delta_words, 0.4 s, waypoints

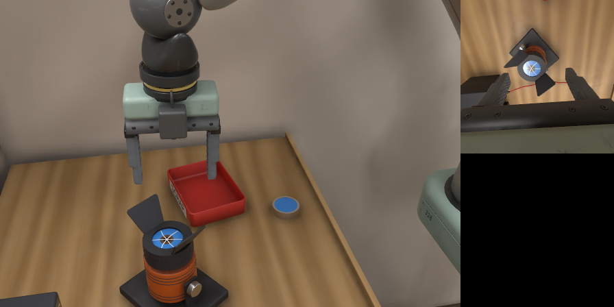R -78 373 518, -3 100 0, 99 3 14, 86. Camera 591, -1 56 83, 100 1 0

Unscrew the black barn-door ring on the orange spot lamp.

R left 16 down 37 near 25 ccw 6 tipright 2
